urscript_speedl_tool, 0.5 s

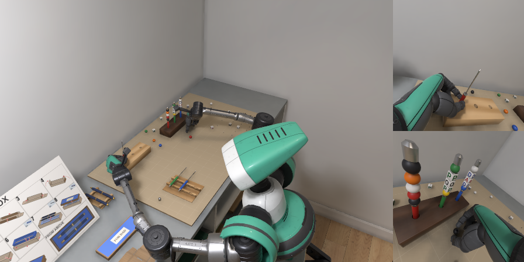R -42 1069 1507, -21 98 1, 2 0 100, 11, tips 15 28 124, 15 65 125, 6 44 74, -10 40 66, -21 39 60. L -330 1022 1201, 27 50 83, 93 9 -36, 0, tips 16 -37 124, 16 -57 126, 6 -45 64, -10 -42 57, -22 -41 52. Base. Camera 1092, 0 58 81, 100 -1 0

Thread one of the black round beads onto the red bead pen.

speedl(in_tool([-0.001, 0.002, -0.003, 0.00, 0.00, 0.00]), a=5) # right
rq_move(239) # right
set_thumb([0.004, 0.012, -0.001]) # right
set_index([-0.001, -0.008, -0.001]) # right
set_middle([0.000, 0.000, 0.000]) # right
set_ring([0.000, 0.000, 0.000]) # right
set_little([0.000, 0.000, 0.000]) # right
speedl(in_tool([-0.005, 0.000, 0.003, 0.00, 0.00, 0.00]), a=5) # left
rq_move(255) # left
set_thumb([-0.004, 0.011, 0.004]) # left
set_index([-0.002, -0.011, 0.004]) # left
set_middle([0.000, 0.002, 0.002]) # left
set_ring([0.000, 0.000, 0.002]) # left
set_little([-0.001, 0.000, 0.002]) # left
set_base([0.000, 0.000, 0.000])
